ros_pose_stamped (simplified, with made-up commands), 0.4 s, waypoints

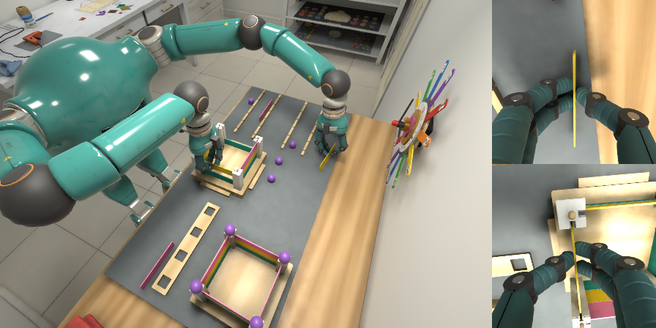R 453 17 98, 0 7 -100, -5 100 7, 0, tips 0 -6 145, 12 7 147, -12 8 146. L 717 288 33, 19 -4 -98, 97 -14 19, 0, tips 0 10 145, 12 -8 147, -12 -7 147. Camera 774 -295 651, -34 51 -79, 85 52 -3
right_pose: {position: {x: 0.4533, y: 0.0171, z: 0.0981}, orientation: {x: -0.026, y: 0.999, z: 0.033, w: 0.002}}
right_gripper: {position: 0.0000}
right_thumb: {thumb_x: 0.0000, thumb_y: -0.0062, thumb_z: 0.1453}
right_index: {index_x: 0.0115, index_y: 0.0069, index_z: 0.1466}
right_middle: {middle_x: -0.0115, middle_y: 0.0080, middle_z: 0.1461}
left_pose: {position: {x: 0.7173, y: 0.2877, z: 0.0325}, orientation: {x: 0.751, y: 0.653, z: 0.061, w: 0.077}}
left_gripper: {position: 0.0000}
left_thumb: {thumb_x: 0.0000, thumb_y: 0.0096, thumb_z: 0.1455}
left_index: {index_x: 0.0115, index_y: -0.0079, index_z: 0.1468}
left_middle: {middle_x: -0.0115, middle_y: -0.0066, middle_z: 0.1472}

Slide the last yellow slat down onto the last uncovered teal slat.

right_pose: {position: {x: 0.4533, y: 0.0169, z: 0.0782}, orientation: {x: -0.026, y: 0.999, z: 0.033, w: 0.003}}
right_gripper: {position: 0.0002}
right_thumb: {thumb_x: 0.0000, thumb_y: 0.0080, thumb_z: 0.1382}
right_index: {index_x: 0.0115, index_y: -0.0078, index_z: 0.1396}
right_middle: {middle_x: -0.0115, middle_y: -0.0031, middle_z: 0.1407}
left_pose: {position: {x: 0.7173, y: 0.2878, z: 0.0324}, orientation: {x: 0.752, y: 0.653, z: 0.058, w: 0.073}}
left_gripper: {position: 0.0001}
left_thumb: {thumb_x: 0.0000, thumb_y: -0.0063, thumb_z: 0.1368}
left_index: {index_x: 0.0115, index_y: 0.0037, index_z: 0.1408}
left_middle: {middle_x: -0.0115, middle_y: 0.0059, middle_z: 0.1409}
